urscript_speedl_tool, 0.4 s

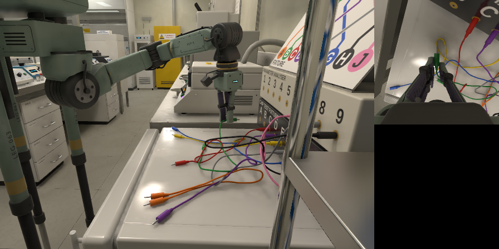R 132 219 695, 9 100 3, 38 0 -92, 10. Base. Camera 309, 0 33 94, 100 0 0

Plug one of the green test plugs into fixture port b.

speedl(in_tool([0.129, 0.003, 0.039, -0.10, 0.00, 0.91]), a=5)
rq_move(255)
set_base([0.000, 0.000, 0.000])
